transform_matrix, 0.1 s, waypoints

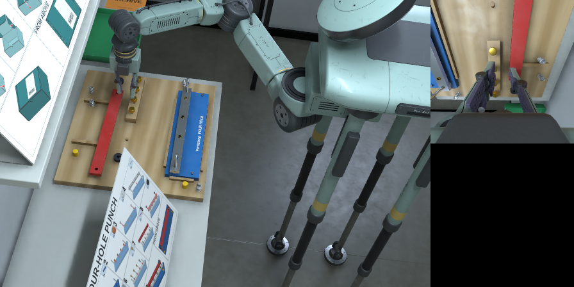R 738 -70 935, -1 1 -100, 100 1 -1, 28. Base. Camera 483 1234 2311, -2 -64 -77, -99 -9 10
matrix: -0.012 1.000 -0.010 0.738 1.000 0.012 0.006 -0.070 0.006 -0.010 -1.000 0.935; gripper: 0.028
base: 0.000 0.000 0.000

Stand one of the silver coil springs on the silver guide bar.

matrix: -0.012 1.000 -0.003 0.836 1.000 0.012 -0.004 -0.109 -0.003 -0.003 -1.000 0.930
